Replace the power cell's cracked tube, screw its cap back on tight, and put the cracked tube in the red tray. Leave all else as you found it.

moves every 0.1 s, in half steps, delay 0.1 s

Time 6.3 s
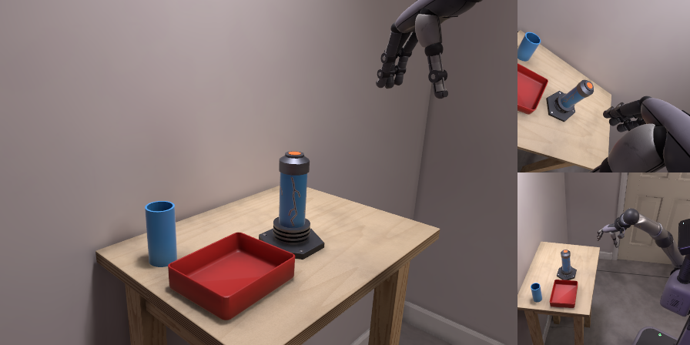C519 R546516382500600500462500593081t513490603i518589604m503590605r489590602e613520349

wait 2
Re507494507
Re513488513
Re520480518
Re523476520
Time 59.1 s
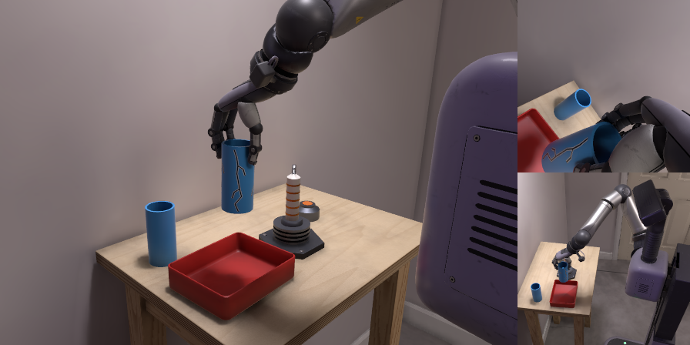C519 R492549399500600501419500558042t513511604i518566605m503566605r489560602e577471401

R495576489
R498542494
R501518497
hold
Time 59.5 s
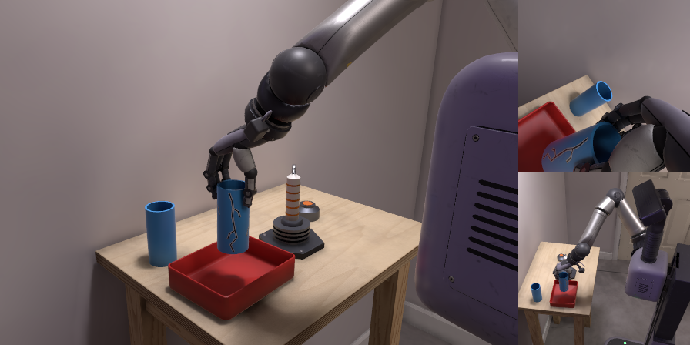C519 R491559398500600500419500558042t513511604i518566605m503566605r489560602e571474403

hold
hold
R499524498
R499550498
R501568497e471540525
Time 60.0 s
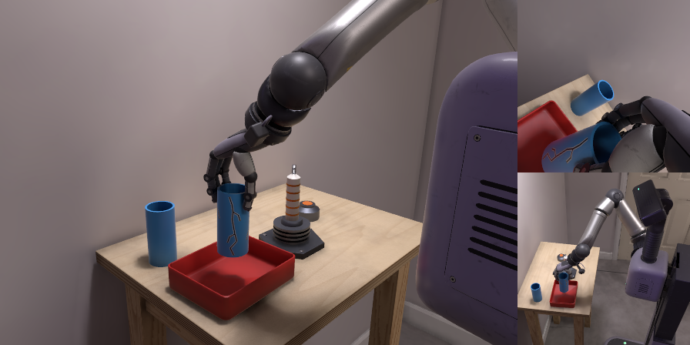C519 R491563398500600500419500558042t513511604i518566605m503566605r489560602e569475404

R499564498
R500550500
R500534500
hold
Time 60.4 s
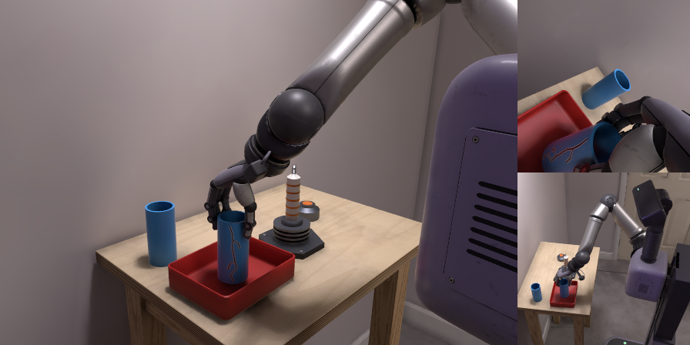C519 R491573398500600500419500558042t513511604i518566605m503566605r489560602e565481407

R501506497
hold
hold
Rt499514498i499492499m501493499
Rt499511499i499494499m501495499
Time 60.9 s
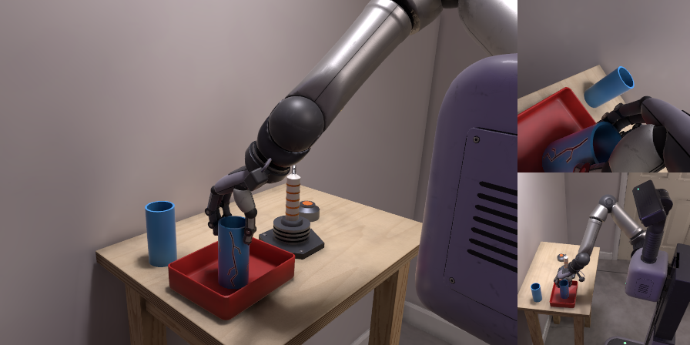C519 R491574398500600500419500558042t513511604i518566605m503566606r489560602e564482407

R499500498500502500500t500504500i500498500m500498500
R499500498500504500500t501499500i500501500m500501500r500501500
Rt501498500i500502500m499502500r500503500
Rt500497500i500503500m500504500r500504500
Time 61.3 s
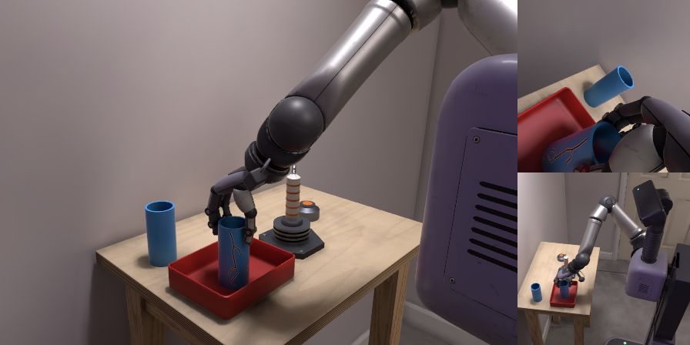C519 R491574398500600500419500559046t513509605i518567605m503568606r489561602e564482407

Rt500496500i500504500m500505500r500505500
R501494497t500490500i500511500m500511500r500515500
R501472497r500515500
R497446499t500494500r500513499
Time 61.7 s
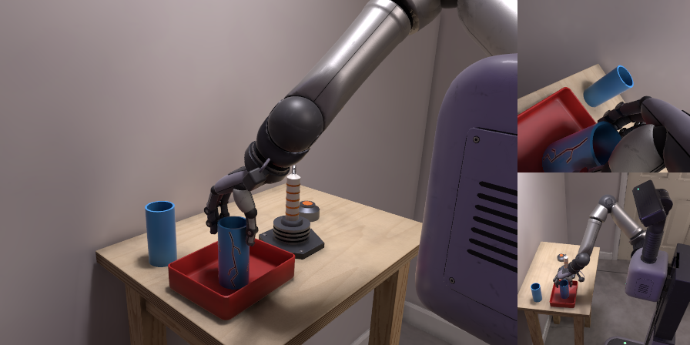C519 R491573398500600500420500560063t513501605i518576605m503577606r489574603e564481407

R481438508
R459448518
R427468535m501500500
R400484548
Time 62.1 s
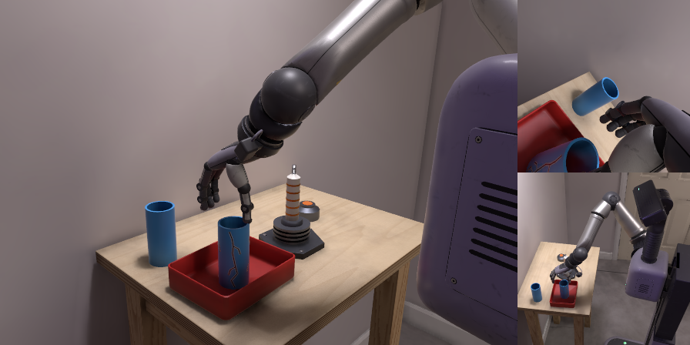C519 R485563401500600500420500560067t513499605i518579605m503579606r489580602e565477404

R384494557500498500500
R382498558
R398500552
R421502541
